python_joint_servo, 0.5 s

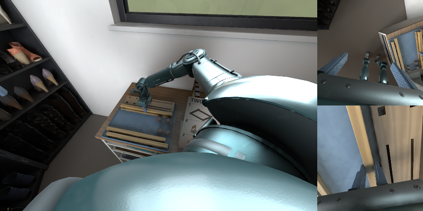R joints 84 43 -119 74 -86 56 -3, 514 -314 50, 1 0 -100, 57 -82 1, 22. L joints 121 28 -108 73 117 -96 42, 527 169 435, 0 0 -100, 0 -100 0, 110. Torso joints 423. Base. Head -42 47. Camera 89 -53 611, 51 -46 -73, -67 -74 0
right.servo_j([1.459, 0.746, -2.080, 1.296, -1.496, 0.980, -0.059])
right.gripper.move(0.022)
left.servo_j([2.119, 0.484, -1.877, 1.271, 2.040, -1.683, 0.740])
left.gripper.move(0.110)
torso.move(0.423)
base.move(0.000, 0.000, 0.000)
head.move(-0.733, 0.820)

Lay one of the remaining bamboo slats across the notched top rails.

right.servo_j([1.717, 1.015, -2.092, 1.534, -1.480, 1.173, -0.128])
right.gripper.move(0.000)
left.servo_j([2.120, 0.484, -1.877, 1.272, 2.040, -1.682, 0.740])
